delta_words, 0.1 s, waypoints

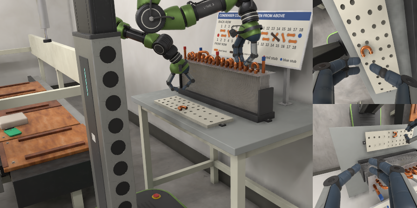R 311 237 1257, -14 95 27, -44 -31 84, 18, tips 0 -18 145, 12 17 146, -12 17 147. L 85 415 1531, -1 100 0, 100 1 4, 18, tips 0 18 129, 12 -17 130, -12 -17 130. Base. Camera 522, -2 29 96, 100 7 0

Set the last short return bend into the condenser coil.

R right 0 tipaway 0 close 1t500500500i500500499m500499500 L left 9 down 32 near 4 cw 5 open 1t500500500i500499500m500499500 B500500500
